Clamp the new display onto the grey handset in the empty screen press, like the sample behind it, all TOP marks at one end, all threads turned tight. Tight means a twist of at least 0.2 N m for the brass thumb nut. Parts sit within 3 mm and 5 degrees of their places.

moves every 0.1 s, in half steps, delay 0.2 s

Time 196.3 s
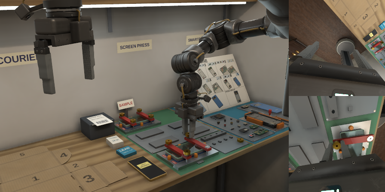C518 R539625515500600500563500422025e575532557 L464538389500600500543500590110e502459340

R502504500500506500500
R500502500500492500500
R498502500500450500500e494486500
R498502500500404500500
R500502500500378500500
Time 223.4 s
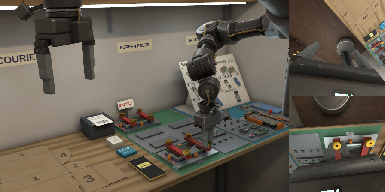C518 R554625494500600500423500437025e565532548 L464538389500600500543500590110e502459340

R500502502502628500500
R500502502502628500500
R500502502502628500500
R500502500500628502500e494486498
R500502502502628502500
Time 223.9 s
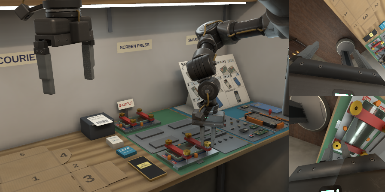C518 R554625494500600500409500541025e565532548 L464538389500600500543500590110e502459340

R500502502502628500500e496496498
R500502502500628500500
R500502500500628500500e502504500
R500502500502630500500
R500502500502628500500e492490496
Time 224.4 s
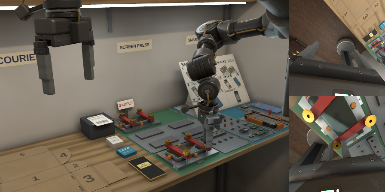C518 R554625494500600500486500599025e565531548 L464538389500600500543500590110e502459340

R500502502502628500500e492488496
R500502502502628500500
R500502502502628500500
R500502502500628500500e504506500
R500502502500628500500
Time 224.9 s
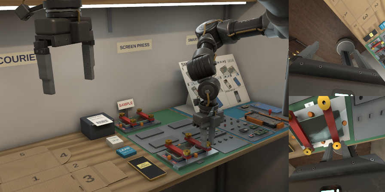C518 R554625494500600500589500545025e564531548 L464538389500600500543500590110e502459340

R500502502502628500500e494492496
R500502502502628500500e492488496
R500504502502620500510
R500504502500578500500
R500502502500532500500
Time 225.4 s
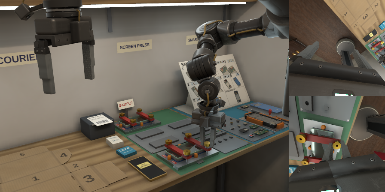C518 R554625494500600500580500440025e564531547 L464538389500600500543500590110e502459340

hold
R500502498500492500500
R500504498500450500500e494492496
R500504498500404500500
R500502500500378500500
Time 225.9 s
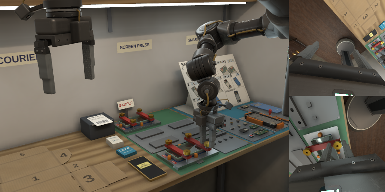C518 R554625494500600500556500417035e564531548 L464538389500600500543500590110e502459340

R502502500500372500500e494490498
R502502500498372500500
R500502500498370500500e494486496
R500502500500372500500
R500502500500372500500
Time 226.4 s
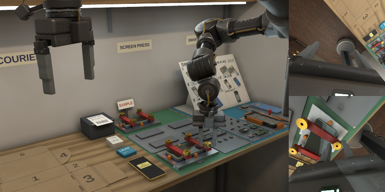C518 R554626494500600500600500500035e563529547 L464538389500600500543500590110e502459340

R502502500500372500500e494488496
R500502500500372500500
R500502500500372500500
R500502502500374500500e494488496
R500502500498372500500
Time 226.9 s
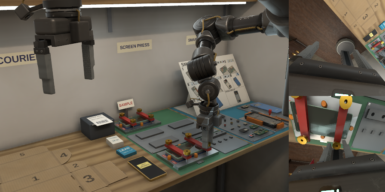C518 R554625494500600500553500585035e561526546 L464538389500600500543500590110e502459340

R500502500498370498500
R500502500500374500500e492486492
R500500500500372500500
R500502500500372500500
R500502500500372500500
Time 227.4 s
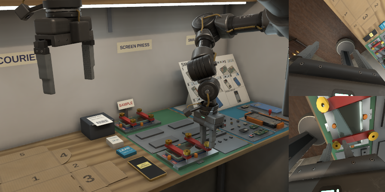C518 R554626494500600500438500579035e560523545 L464538389500600500543500590110e502459340

R500502500500370500500e504506506
R500502500500372498500
R502504500500372498500
R500502500498380500485
R500502500498422500500
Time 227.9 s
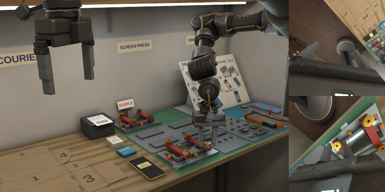C518 R554625494500600500402500478035e559522544 L464538389500600500543500590110e502459340

R500502500500468500500
hold
hold
hold
R500502500500500500493
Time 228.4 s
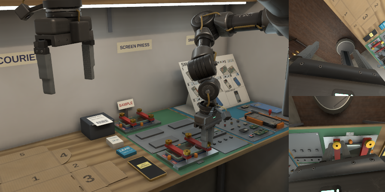C518 R554625494500600500430500428025e559521544 L464538389500600500543500590110e502459340

R500502500500500500504
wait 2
R500502500500550500500
R500502500500600500500
R500502500500628500500e506510504
R500502500500628500500
R500502500500628500500
R500502500500628500500e506510504
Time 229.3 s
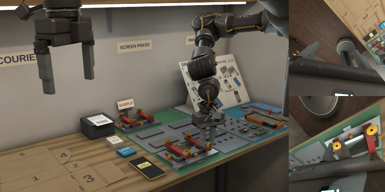C518 R554625494500600500403500475025e560523545 L464538389500600500543500590110e502459340

R500502500502630500500
R500502500502628500500
R500502500500628500500
R500502500500628502500e506508504
R500502500502628502500
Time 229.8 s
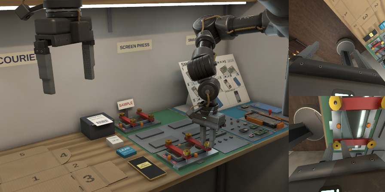C518 R554626494501600500436500577025e561526546 L464538389500600500543500590110e502459340

R500502500502628500500
R500502502500628500500
R500502502500628500500
R500504502502628500500e504510502
R500504502502630500500
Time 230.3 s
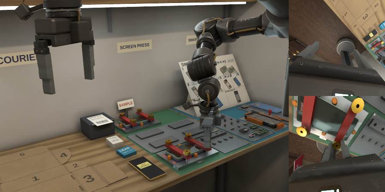C518 R554626494500600500541500591025e563529547 L464538389500600500543500590110e502459340

R500504502502628500500
R500504502502628500500e504508504
R500504502500628500500
R500504502500628500500e502502500
R500504502502628500500e492490496
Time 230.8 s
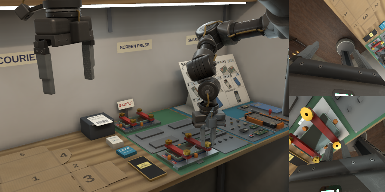C518 R554626493500600500599500514025e564532548 L464538389500600500543500590110e502459340

R500504502502620500510e490486496
R500504502502580500500
hold
hold
R502502500500492500500
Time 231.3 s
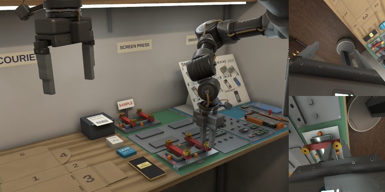C518 R554626494500600500557500418035e564531547 L464538389500600500543500590110e502459340

R502500500500450500500
R500500500500404500500
R500502500498376500500e494484496
R500504500498372500500
R500502500500372500500
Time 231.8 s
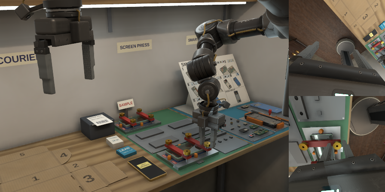C518 R554626494500600501571500430035e564530547 L464538389500600500543500590110e502459340

R500502498500372500500
R500502498500372500500
R500502500500372500500e492484496
R500502500500372500500
R500502500500372498500
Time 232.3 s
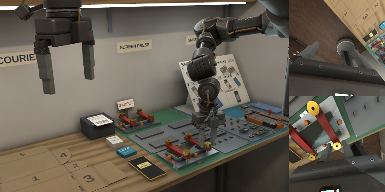C518 R554626494500600500590500543035e562528546 L464538389500600500543500590110e502459340

R502502500500372498500
R500502500500372500500e494488498
R500502500498372500500
R500502500498372500500
R500502500500372500500e492486494
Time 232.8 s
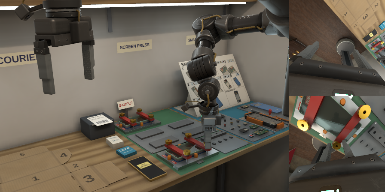C518 R554626494500600500500500600035e560525545 L464538389500600500543500590110e502459340

R500502500500370500500
R500502500500372500500
R500502500500374498500e504506506
R502502502500374498500
R502502502500372500500
